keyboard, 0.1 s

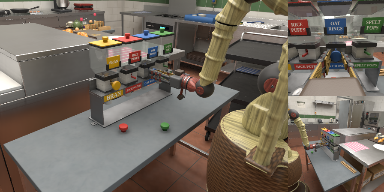R 69 378 1068, -74 1 67, 67 -2 74, 38. Base. Camera 566, 1 43 90, 100 -3 0

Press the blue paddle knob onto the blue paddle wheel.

> x8
